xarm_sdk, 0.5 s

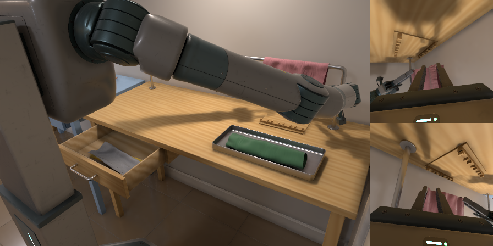R 831 -471 914, 72 51 -46, -57 82 1, 31. L 827 -256 925, 53 -71 -46, 80 60 0, 36. Base. Camera -306 -688 1419, 68 55 -48, 59 -80 -8
right.set_servo_cartesian([830.6, -470.6, 913.9, 179.1, 62.6, -145.7])
right.set_gripper_position(205)
left.set_servo_cartesian([827.2, -256.4, 924.8, -179.6, 62.4, 127.4])
left.set_gripper_position(238)
base.move(0.0, 0.0, 0.0)

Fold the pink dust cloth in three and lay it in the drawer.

right.set_servo_cartesian([830.6, -470.7, 913.8, 179.3, 62.6, -145.5])
right.set_gripper_position(121)
left.set_servo_cartesian([827.6, -256.1, 925.0, -179.6, 62.4, 127.4])
left.set_gripper_position(154)
base.move(0.0, 0.1, 0.0)
